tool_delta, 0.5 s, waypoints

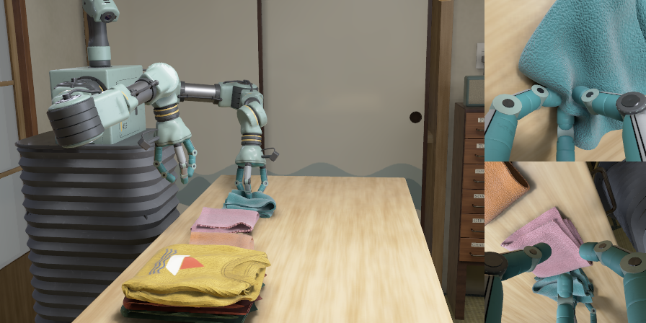R -160 320 1414, 16 98 11, -35 -5 94, 34, tips 0 -25 147, 22 13 147, -22 13 147. L 10 445 1664, -5 96 -29, -18 -30 -94, 9, tips 0 16 144, 10 -5 143, -9 -5 142. Base. Camera 1290, -1 20 98, 100 3 0

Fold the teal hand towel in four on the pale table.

R500501499500500500501t500500500i501500501m500500500 L499498463507499500491t500483491i479511485m520511487 B500500500
